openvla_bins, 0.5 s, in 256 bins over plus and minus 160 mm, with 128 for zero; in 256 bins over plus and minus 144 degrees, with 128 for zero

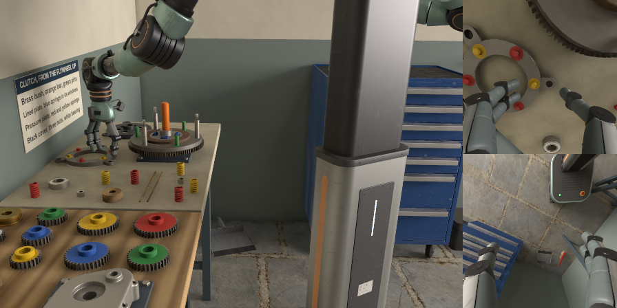R 404 -258 1463, -1 95 33, -88 15 -45, 126, tips 0 -75 146, 12 74 147, -12 74 147. L -375 -15 1292, -2 95 32, 80 21 -56, 62, tips 0 40 146, 12 -39 147, -12 -39 147. Base. Camera 455, 1 -95 -32

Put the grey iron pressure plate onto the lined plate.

128 128 128 128 128 128 255 128 128 128 128 128 128 128 128 128 129 148 135 129 129 128 127 128 128 128 128 128 128 128 128 128 128 128 128
